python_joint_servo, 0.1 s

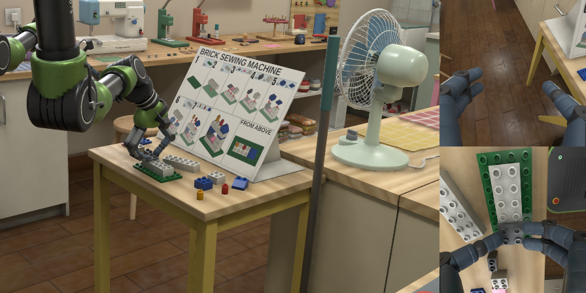R joints -40 2 92 153 63 46, 456 31 808, 1 1 -100, -100 0 -1, 22, tips 0 -20 127, 12 20 130, -12 19 130. L joints 44 7 90 55 -107 21, 538 421 905, 74 -14 -66, -29 -95 -13, 83, tips 0 51 145, 12 -49 147, -12 -49 147. Torso joints 678. Base. Camera -342 -1149 1323, 62 72 -32, 77 -64 6
right.servo_j([-0.690, 0.028, 1.612, 2.663, 1.105, 0.797])
right.gripper.move(0.022)
right.move_thumb(0.000, -0.020, 0.127)
right.move_index(0.012, 0.020, 0.130)
right.move_middle(-0.012, 0.019, 0.130)
left.servo_j([0.761, 0.130, 1.577, 0.953, -1.869, 0.360])
left.gripper.move(0.083)
left.move_thumb(0.000, 0.051, 0.145)
left.move_index(0.012, -0.049, 0.147)
left.move_middle(-0.012, -0.049, 0.147)
torso.move(0.678)
base.move(0.000, 0.000, 0.000)

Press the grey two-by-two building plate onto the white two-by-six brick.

right.servo_j([-0.690, 0.027, 1.611, 2.664, 1.104, 0.797])
right.gripper.move(0.031)
right.move_thumb(0.000, -0.025, 0.127)
right.move_index(0.012, 0.025, 0.130)
right.move_middle(-0.012, 0.024, 0.130)
left.gripper.move(0.084)
left.move_index(0.012, -0.050, 0.147)
left.move_middle(-0.012, -0.050, 0.147)
